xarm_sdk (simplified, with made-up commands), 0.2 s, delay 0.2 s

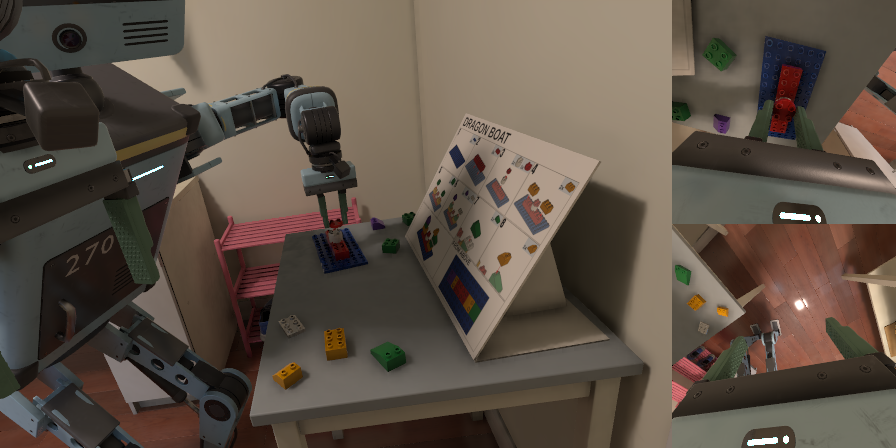R 443 -303 282, 0 0 -100, 0 -100 0, 110. L 396 310 82, 0 0 -100, -88 -47 0, 30. Base. Camera 709 -466 423, -35 86 -39, 94 31 -15
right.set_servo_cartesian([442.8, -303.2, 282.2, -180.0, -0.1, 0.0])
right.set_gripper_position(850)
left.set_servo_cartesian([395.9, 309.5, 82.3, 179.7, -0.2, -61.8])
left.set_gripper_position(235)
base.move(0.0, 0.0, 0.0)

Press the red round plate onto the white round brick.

right.set_servo_cartesian([443.0, -303.4, 281.8, -180.0, 0.0, 0.0])
left.set_servo_cartesian([386.2, 322.3, 76.0, 179.7, 0.3, -60.8])
left.set_gripper_position(126)
base.move(-0.1, 0.0, 0.0)
